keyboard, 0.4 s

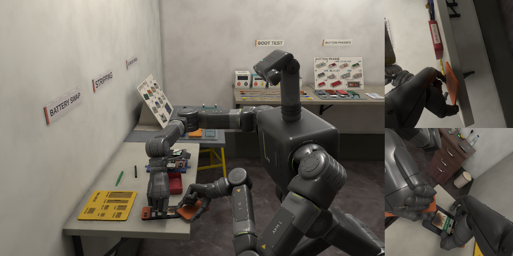R -106 658 886, 0 100 7, 8 8 -99, 36, tips 15 11 113, 15 82 113, 7 43 74, -10 40 66, -21 39 60. L -31 663 874, -65 55 -52, 64 3 -77, 41, tips 14 -8 124, 13 -84 125, 6 -45 63, -10 -43 56, -22 -42 51. Base. Camera 678, 0 37 93, 100 1 0

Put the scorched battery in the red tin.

R> d4 f11 s1 L> x15 thumb -2 1 0
